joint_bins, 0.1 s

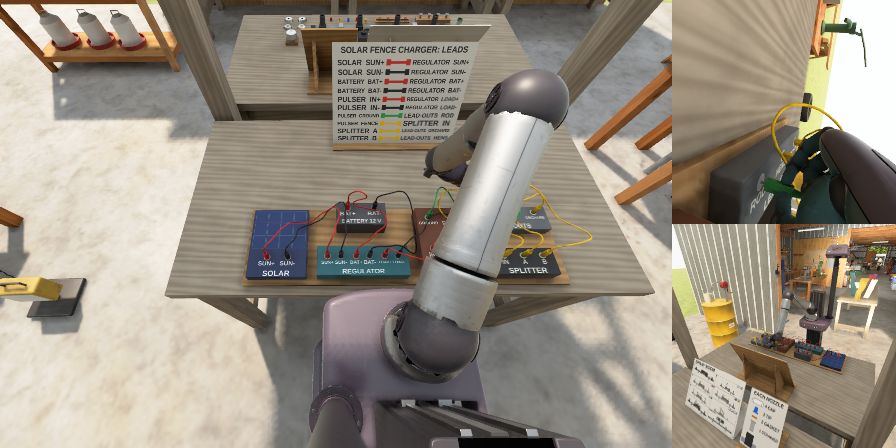R joints 23 60 9 93 99 -69 -97, 436 -303 920, -68 -40 -61, 52 -85 -2, 1, tips 16 35 107, 19 57 107, 6 45 62, -10 43 56, -22 42 50. Torso joints 775. Base. Head 0 62. Camera 7 152 1642, 47 0 -88, 0 -100 0

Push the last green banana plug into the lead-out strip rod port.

128 128 128 128 128 128 128 0 128 128 128 128 128 128 128 128 128 128 128 128 128 128 128 128 128 128 128 128 128
